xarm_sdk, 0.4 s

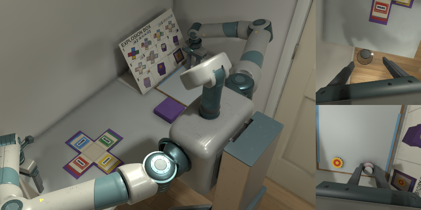R 521 -594 24, 0 0 -100, 100 1 0, 42. L 555 466 120, -1 0 -100, -94 -35 0, 110. Base. Camera -356 746 1431, 44 -52 -73, -77 -64 0
right.set_servo_cartesian([520.6, -594.2, 23.6, -179.9, -0.2, 90.5])
right.set_gripper_position(279)
left.set_servo_cartesian([555.0, 465.6, 120.0, 179.8, 0.2, -69.8])
left.set_gripper_position(730)
base.move(0.0, 0.0, 0.0)

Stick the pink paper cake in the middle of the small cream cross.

right.set_servo_cartesian([520.6, -563.8, 60.0, -180.0, -0.2, 90.5])
right.set_gripper_position(233)
left.set_servo_cartesian([554.9, 465.4, 120.3, 179.7, 0.2, -69.8])
base.move(0.1, 0.1, 0.0)
